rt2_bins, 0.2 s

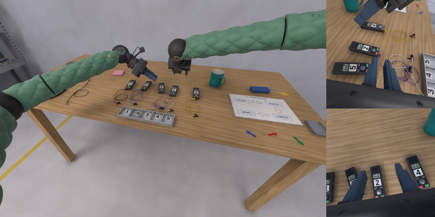R 891 -31 137, 63 -12 -77, -18 -98 0, 57. L 841 110 123, -3 -82 -58, -99 8 -7, 13. Camera 149 9 478, 77 6 -64, 8 -100 0

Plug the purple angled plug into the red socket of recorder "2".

1 128 128 128 128 128 128 123 128 128 128 128 128 128 225
